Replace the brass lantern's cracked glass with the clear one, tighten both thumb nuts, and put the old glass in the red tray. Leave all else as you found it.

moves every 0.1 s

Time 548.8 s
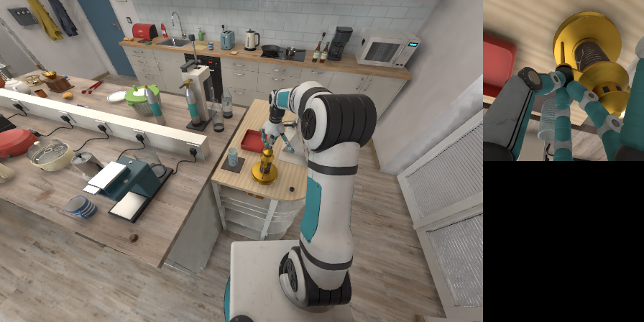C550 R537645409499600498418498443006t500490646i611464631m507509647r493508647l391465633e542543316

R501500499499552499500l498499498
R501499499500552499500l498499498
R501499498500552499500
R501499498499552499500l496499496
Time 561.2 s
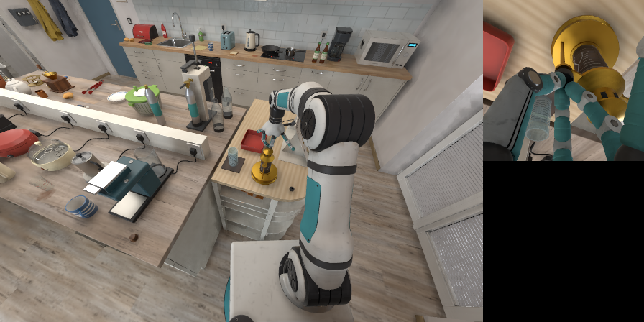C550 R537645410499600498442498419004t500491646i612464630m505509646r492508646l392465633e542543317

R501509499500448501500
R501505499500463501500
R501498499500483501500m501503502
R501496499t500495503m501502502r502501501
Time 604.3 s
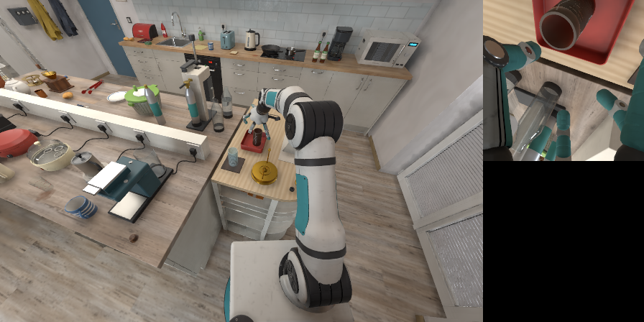C550 R516642447485589543410505457083t500450647i613464629m529540647r471540646l388463630e537551325

R470488463503499494500
R469496463502497496500
R470503463500496499500
R471509463498495500500
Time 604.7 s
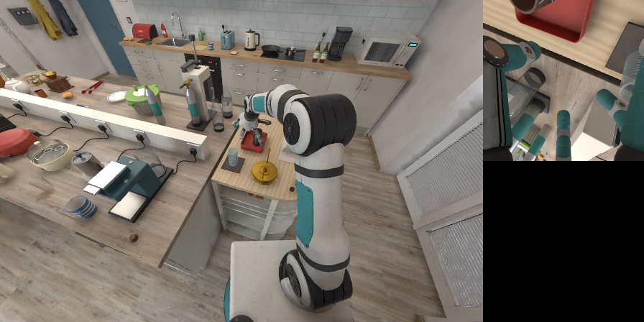C550 R503640432488588545412511454083t500450647i613464629m529540647r471540646l388463630e533542314

R472513464498495501500
R474515467498496501500
R476516470498496500500
R481513475499497500500
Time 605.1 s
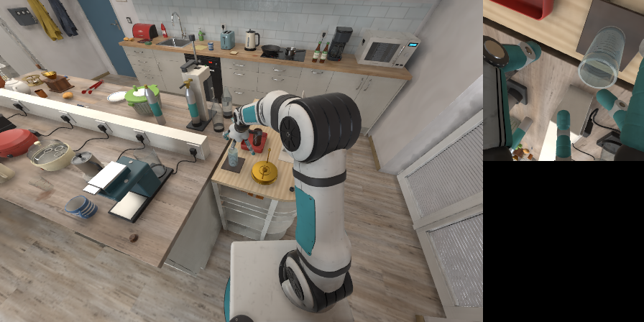C550 R490647418485590542415510448083t500450647i613464629m529540647r471540646l388463630e530540308

R487510481499498501500
R494505490
hold
hold
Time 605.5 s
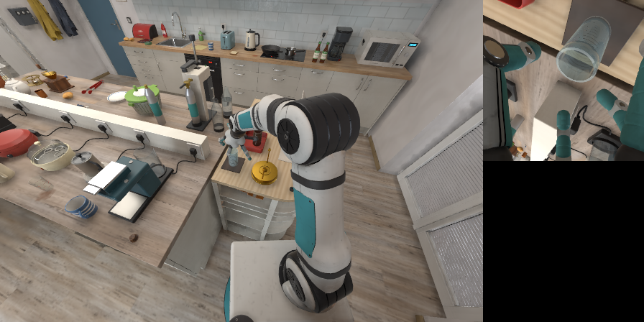C550 R487650413484590541416509447083t500450647i613464629m529540647r471540646l388463630e529539307

R501499499
R501500499
R500508499
R500516499
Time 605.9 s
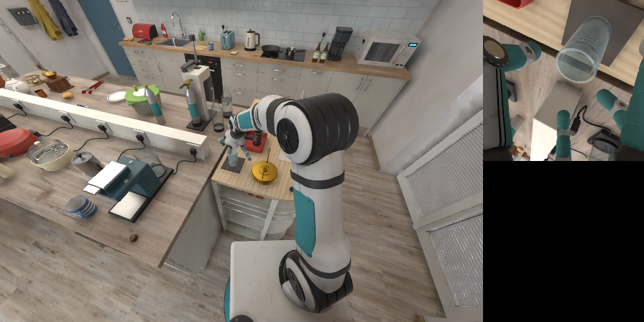C550 R486652413484590541416509447083t500450647i613464629m529540647r471540646l388463630e528540308

R501519499
R501517499
R501516499
R501516499
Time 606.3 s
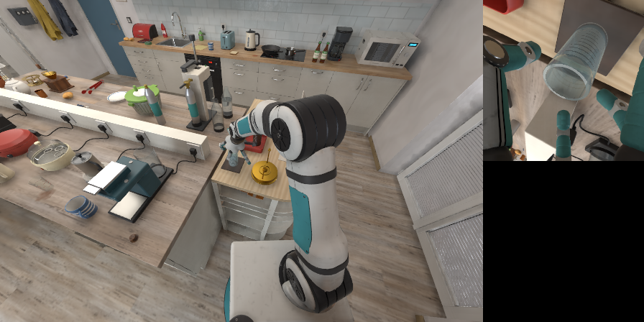C550 R486660413484590541416509447083t500450647i613464629m529540647r471540646l388463630e527542311

R501516499
R501514499
R501508499
hold
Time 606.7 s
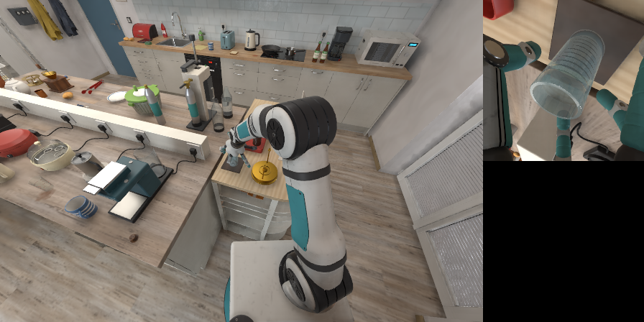C550 R486666413484590541416509447083t500450647i613464629m529540647r471540646l388463630e526544314

hold
Rt500502499m498498499r501499500
Rt500506499m496496499r503496500
Rt500505500
Rt500504500m497496500r503496500
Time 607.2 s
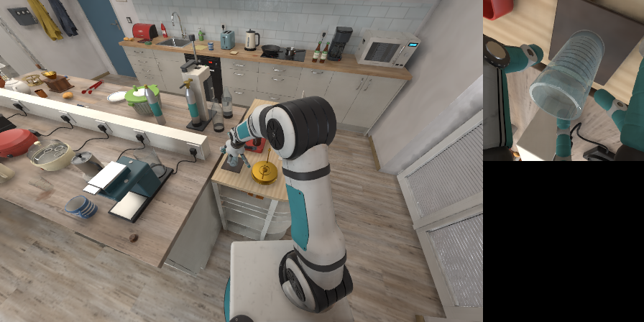C550 R486666413484590541416509447076t500455646i613464629m527537646r473538646l388463630e525544314

Rt500504500m498496500r503496500
Rt500505500m498496500r503496500
Rm497496500r503496500
Rt500504500m497497500r503496500
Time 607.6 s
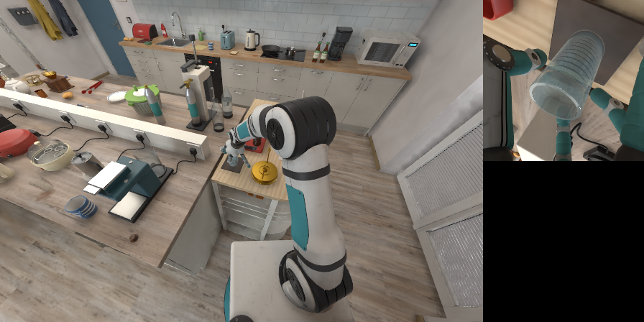C550 R486666413484590541416509447065t500460646i613464629m524533646r476533646l388463630e525544314

Rt500504500m497497500r503496500
Rt500505500m497497500r503496500
Rt500504500m498497500r503496500
Rt500504500m501500500r503496500
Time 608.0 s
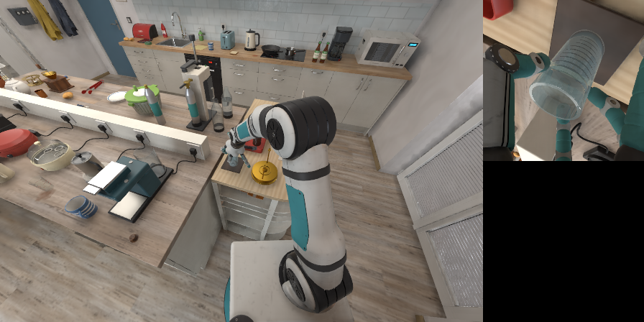C550 R486666413484590541416509447056t500464647i613464629m522530647r479529647l388463630e525544314

Rt500501500m500499500r500499500
Rt500504499i499500501m498497499r502497499l501500501
Rt500507497i495501504m495494498r504495498l504501503
Rt500509496i493502506m495493497r505494497l506502505
Rt500509497i493502506m494493498r505493497l506502505
Ri494502505l506502505
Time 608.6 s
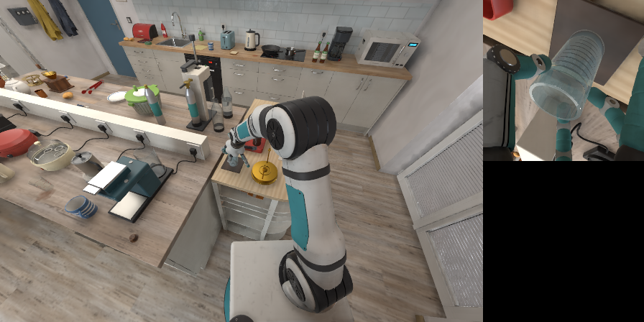C550 R486666413484590541416509447054t500466646i608465633m521529646r480528646l392465633e525544314

Ri494502505m495493498l506502505
Ri494502505l506502505
Ri494502504l506502504
R501497499i497501502l505502504
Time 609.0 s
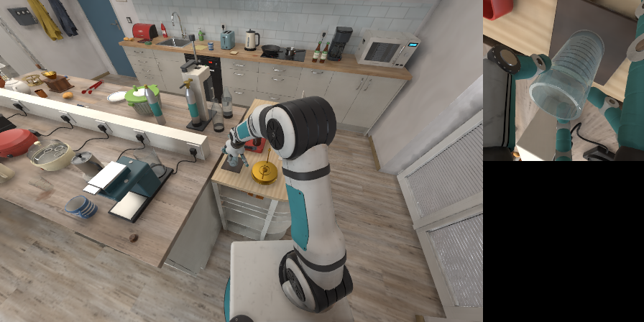C550 R486666413484590541416509447054t500466646i600467640m521529646r480528646l399467639e525544314

R502489499500501500500l502501502
R503479498500502500500i497501501l503501502
R508469496500505500500l499500499
R514462493500507500500
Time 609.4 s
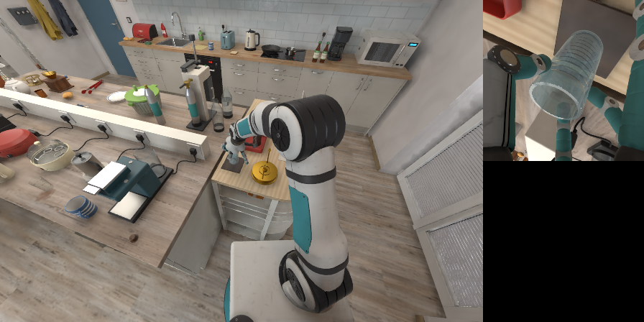C550 R488659412485590541414509450054t500466646i596469642m521529647r480528646l405469643e527541310

R522458490500507500500i495502503l496499497
R528458488500507500500i494502503
R531459487499507500500
R534462485499507500500
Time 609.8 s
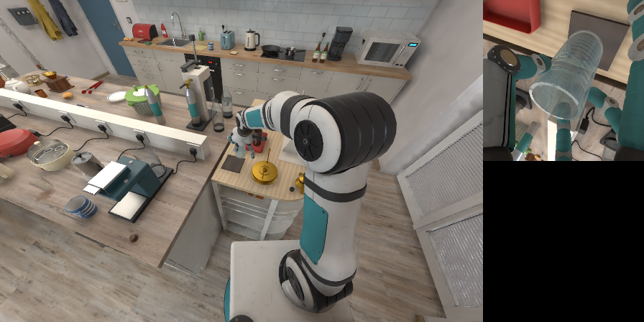C550 R499641408490590542409509460054t500466646i591471644m521529647r480528646l405469643e534534297

R537467484499508500500
R541473482499509499500
R544482481500510499500
R546493481501511500500
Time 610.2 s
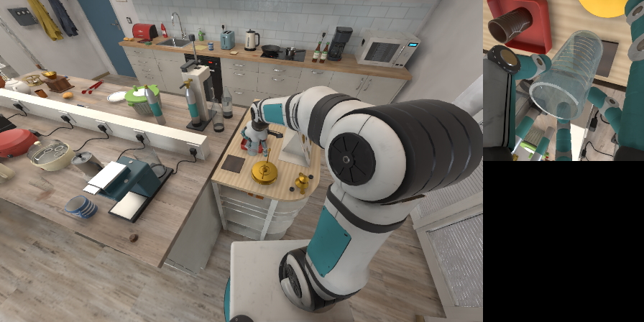C550 R513630402495590543405509470054t500466646i590471645m521529647r480528646l405469643e540529284

R543510482500512500500
R536524484500511499500
R523533490500510499500
R512535495500508500500
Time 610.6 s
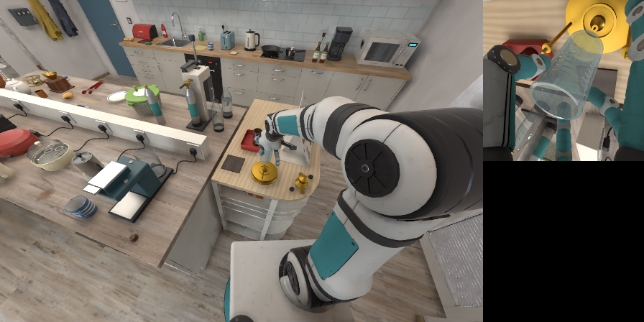C550 R531639395503590544401509488054t500466646i590471645m521529647r480528646l405469643e542529282

R504531497500505500500
R501525498
R501521498
R501518499
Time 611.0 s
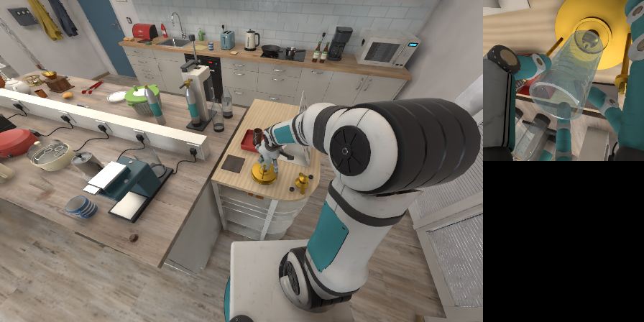C550 R532651394505590543401509493054t500466646i590471645m521529647r480528646l405469643e541530288

R501511499
hold
hold
hold
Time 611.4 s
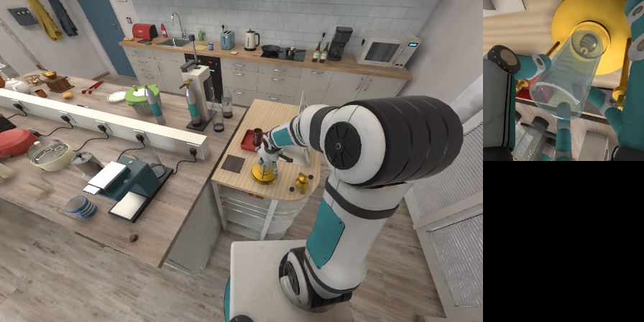C550 R532654394505590543401509493054t500466646i590471645m521529647r480528646l405469643e541531291

R497503498499500494500
R494506499499500490500
R495505500500500492500
R499503499
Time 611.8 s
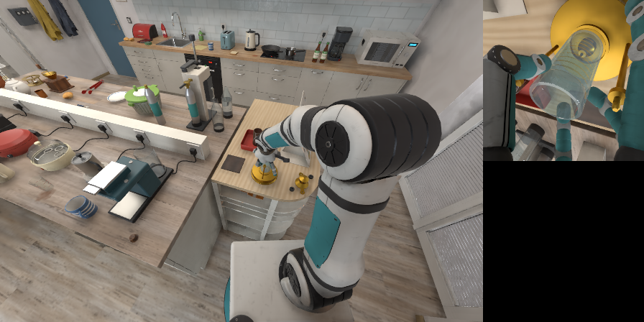C550 R530656394514590542402519492054t500466646i590471645m521529647r480528646l405469643e538532293

R501502498
R502501499
R500501499
R499500499
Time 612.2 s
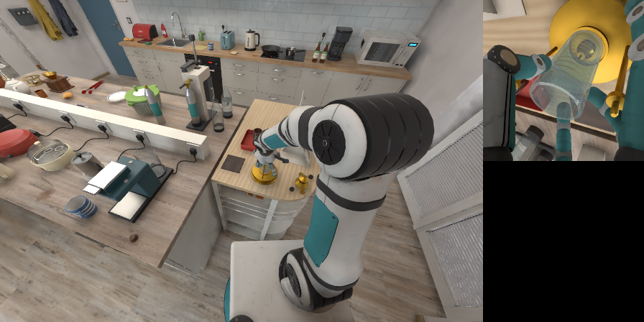C550 R530658394514589542402519492054t500466646i590471645m521529647r480528646l405469643e538532294

R498499498
R499499498500500501500
R501500499500500502500
R504501500500500504500
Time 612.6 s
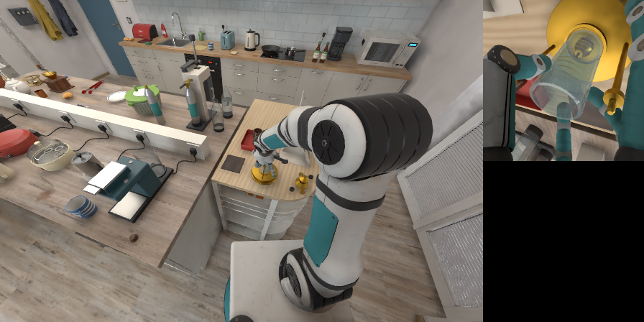C550 R529658394513590542402518492054t500466646i590471645m521529647r480528646l405469643e538532295

R506502499499500505500
R507502499499500505500
R506501499500500505500
R505500499500500504500
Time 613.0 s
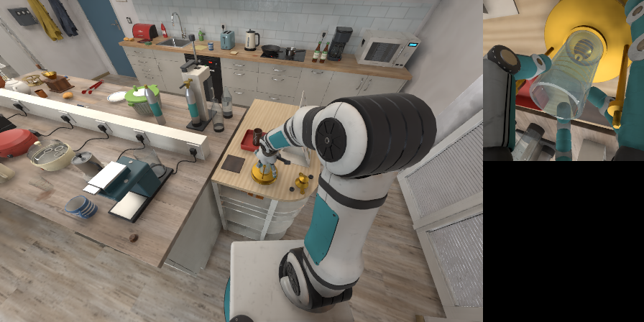C550 R531660394507591541401511492054t500466646i590471645m521529647r480528646l405469643e540532295

R504499499
R502499499500500501500
hold
hold
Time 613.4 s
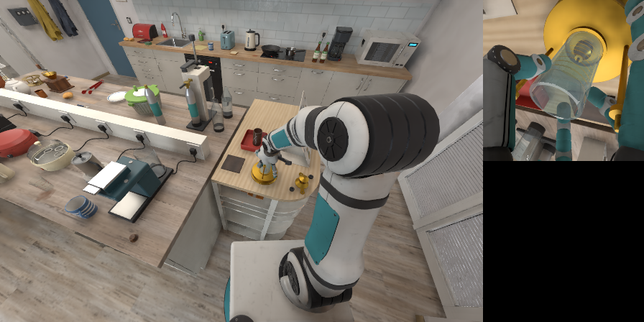C550 R532660394505591541401509492054t500466646i590471645m521529647r480528646l406470644e540532295

R501499499t500506498m496495498r503495499l496499497
Rt500502499m499498499r501498499l499500499
Rt500499500m500501500r500501500l499500500
Rm501501500r500501500
Rt500499500r499501500
Rt500499500m501501500r499501500
Rt500497500i504499498m502502500r498503500l496499498
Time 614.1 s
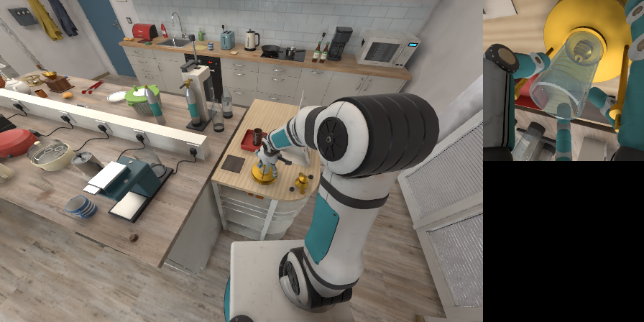C550 R532660394505591541401509492058t500463647i590471645m522531647r479530647l405469643e540532295

Rt500493500i510497494m504505500r496505500l492497495
Rt500490500i515495491m505507500r494507500l488496491
Ri516495490r495507500l492497494
Rt500495500i513496491m503504500l493498495
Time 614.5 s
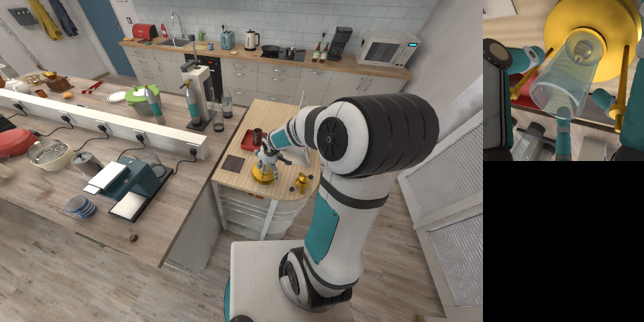C550 R532660394505591541401509492072t500456647i600467639m526536647r475535647l397467638e540532295

Ri509497493l493498494
Rr499501500l495498496
Ri503499497
Rl496498496
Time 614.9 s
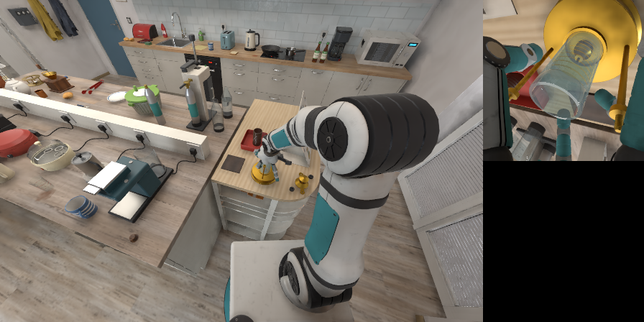C550 R532660394505591541401509492079t500453647i611464631m528538647r472539647l390465632e540532295

Rl497499497
hold
R501497499
R501486499
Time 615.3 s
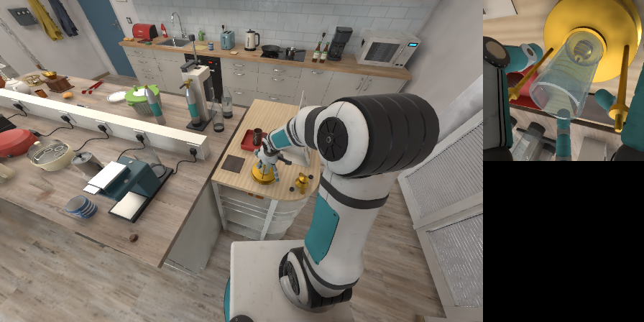C550 R532660394505591541401509492079t500453647i613464629m528538647r472538647l387463629e540532295

R501475499
R501468498
R503466498t500502500m499498500r501498500
R512469496502504502500t500505500m497496500r503496500
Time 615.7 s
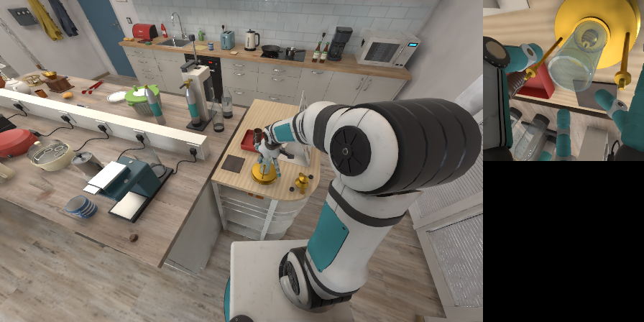C550 R532647394505591542401509492079t500453647i613464629m528538647r472538647l387463629e541530287

R524476491503509504500t500504499i499500501m498497499r502497499l501500501
R538490486503510505500t500501500i500499500m499499500r501499500l501500500
R547504484503509504500t500501500i500499500m499499500r500499500l501500500
R550513483501508504500t500505499i499500501m497497499r502497499l501501501
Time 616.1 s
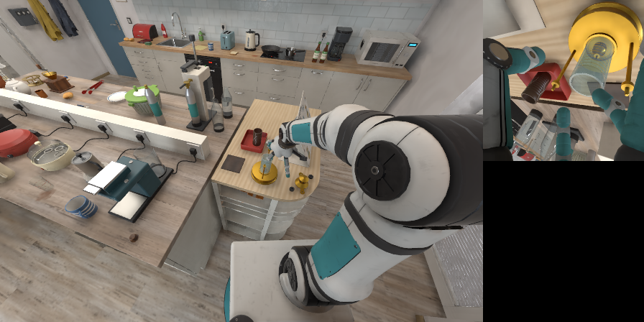C550 R547642389505589545400502506072t500456646i613463629m526536647r474536646l389464630e544528278

R550514483499508504500t500501500i500501500m499499500r501499500l499500499
R550514484493508503500t500502500m499498500r502498500l499500500
R548514485486508503500t500498501i501500499m501501501r500500501
R544517487483508503500i503499497
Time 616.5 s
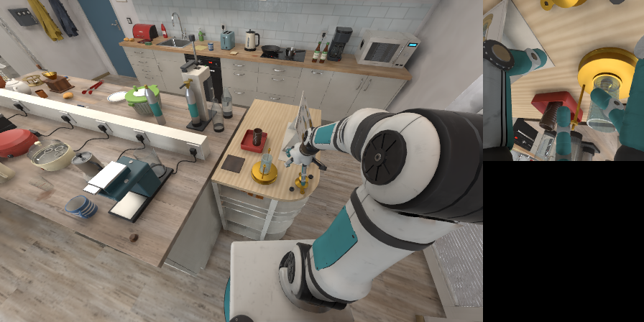C550 R568649382504594535402497518067t500459646i610464631m525534646r475534646l387463629e548529281

R539521489482508503500
R531527491483508503500i503499497
R522532494484507503500
R512532497486506502500
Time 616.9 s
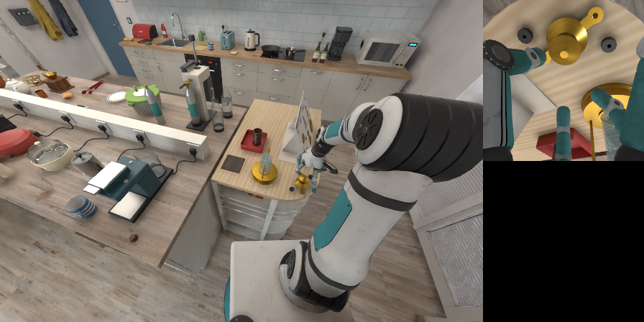C550 R581661378501599510404498529069t500458647i612464630m525534647r475534647l387464629e555534297

R505527498490505501500
R502515498495502501500
hold
hold
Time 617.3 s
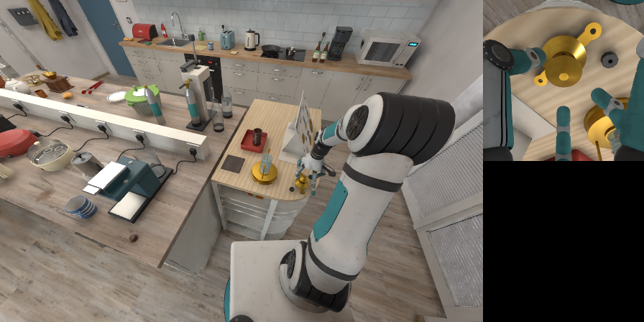C550 R583668377499600500406499533069t500458647i612464630m525534647r475534647l387464629e558538305

hold
hold
hold
R499499500
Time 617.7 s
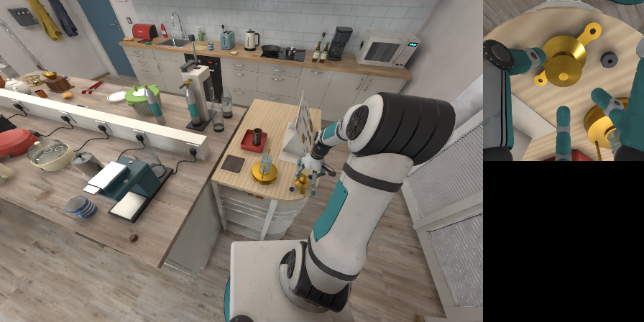C550 R583668377500600500406499533069t500458647i612464630m525534647r475534647l387464629e558538305

hold
hold
hold
R500508499500501500500
R500515500
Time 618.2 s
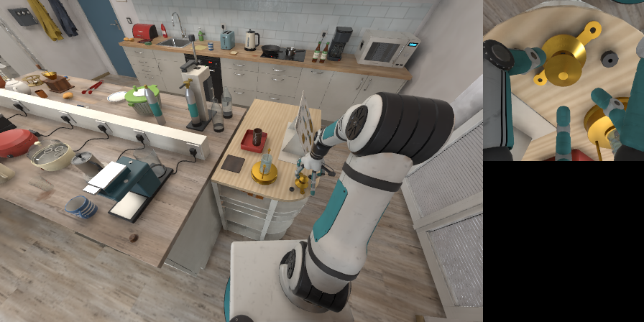C550 R582670377500600500406500534069t500458647i612464630m525534647r475534647l387464629e558538306

R500517500
R501516499
R501516498
R500514498
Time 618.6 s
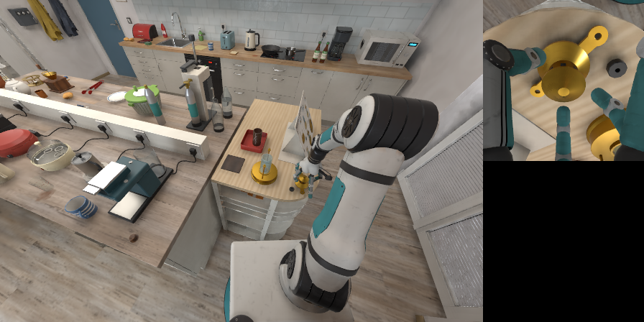C550 R583677377500600500406500534069t500458647i612464630m525534647r475534647l387464629e560541310

R500508499
hold
hold
Rt500502500i501500499m499498500r501498500
Rt500505500m497495500r503496500
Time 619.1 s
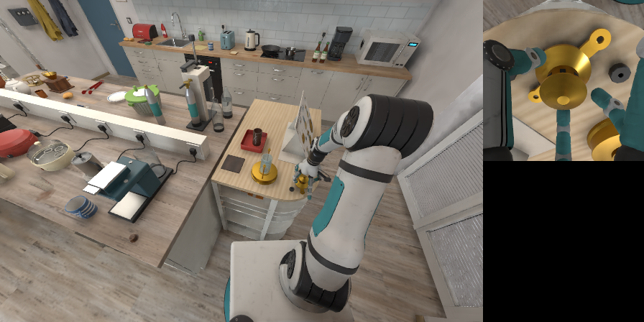C550 R582680377500600500406500534068t500458647i612464630m525534647r475534647l387464629e560542312

Rt500505500r503496500
Rt500505500m497495500r503496500
Rt500505500i502499498m496495500r503496500
Rt500505500r503496500
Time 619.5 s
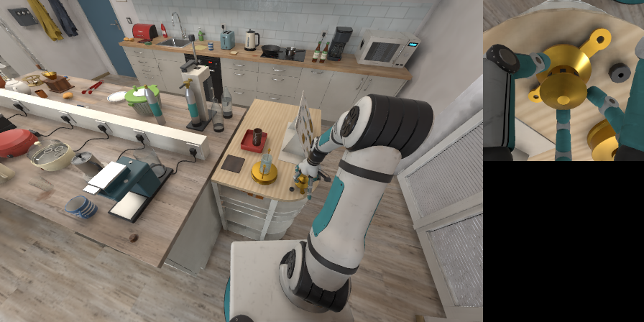C550 R582680377500600500406500534054t500465647i611464631m521528647r479529647l387464629e560542312

Rt500505500m496496500r503496500
Rt500505500m496495500r503496500
Rt500505500r503496500
Rt500505500m497495500r503496500
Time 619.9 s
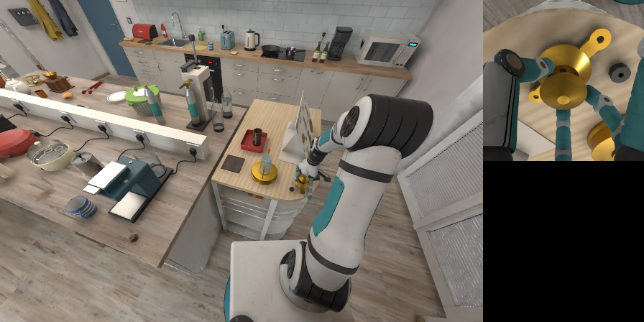C550 R582680377500600500406500534042t500471647i612464630m517523647r482524647l387464629e560542312

Rt500505500m497495500r503496500
Rt500505500m497495500r503496500
Rt500501500m499499500r504495500
Rt500503499m498497498r502498499
Rt500507496i499500501m495494496r503496497l501500501
Rt500510496i495501504m494492496r504494496l505502505
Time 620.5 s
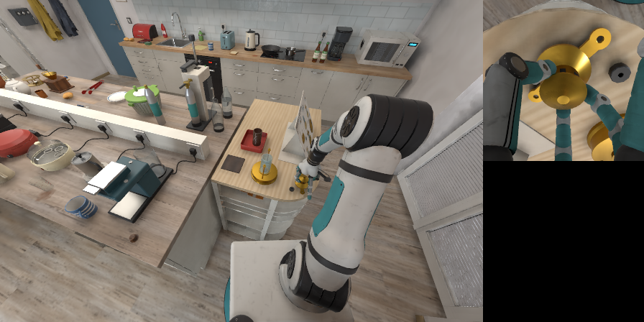C550 R582680377500600500406500534036t500474647i612464630m515521647r484521647l388464630e560542312

Rt500509496i492502507l507502506
Rl507502506
Ri494502505l506502505
Ri494502504l506502505
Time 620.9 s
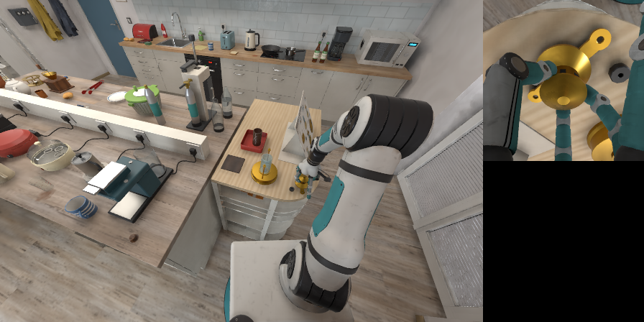C550 R582680377500600500406499534035t500475647i605466636m515521647r484521647l395466636e560542312

hold
R500497499
R500488499i495502503r505494497l502501502
R500477499500501500500i494502504
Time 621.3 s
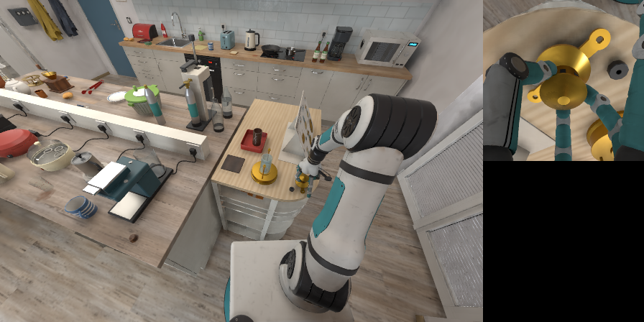C550 R582676377500600500406500534035t500475647i598468640m515521647r484521647l400468640e560541310

R498465499
R495456499500502500500i495502503m495492496
R488451498t500509496m495491495r506493496
R480452497499502500500t500511495i499501501m494490495r506492496
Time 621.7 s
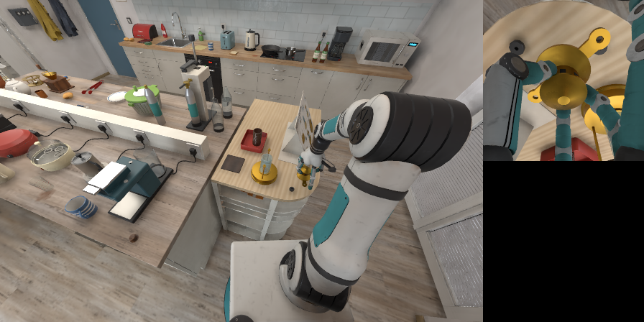C550 R578657377500600501407500537035t500475647i593470644m515520647r485521647l402468641e555535300

R469459496499503500500i499501500
R461466496i499500500
R455473498500502500500i500500499
R452477502500502500500i498500501
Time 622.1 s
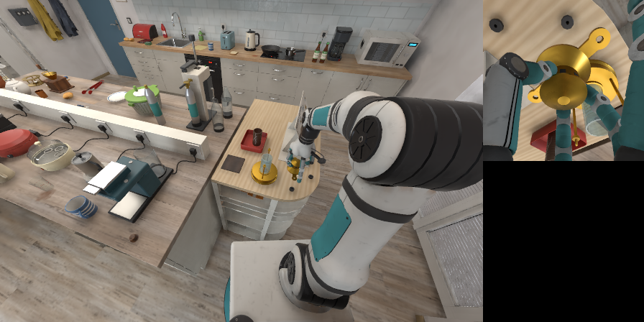C550 R561644376501600500408501540035t500475646i592470644m515520647r485521647l402468641e548531289

R453479510500502501500
R456480519500503501500
R459481526500503501500
R463483531500503501500
